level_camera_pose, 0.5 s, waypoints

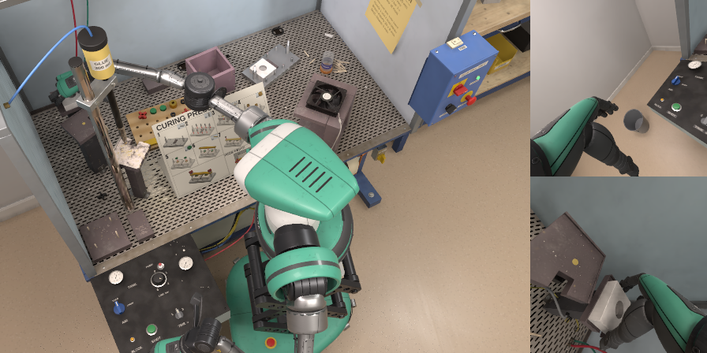R -606 1493 1210, -25 88 41, -86 0 -51, 93, tips 15 -7 124, 23 101 125, 6 101 125, -10 40 66, -21 39 60. L -192 1503 349, 0 100 0, 99 0 17, 96, tips 15 12 123, 21 -106 124, 4 -106 125, -13 -107 122, -28 -104 102. Base. Camera 1758, 3 86 52, 100 -4 0
R348873552475588541414500449093t500500500i500500500m500500500r500500500l500500500 L452876337500600500599500517096t500500500i500500500m500500500r500500500l500500500 B500500500

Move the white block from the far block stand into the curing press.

R348873552476588541414500449079t500510500i500500501m500490500
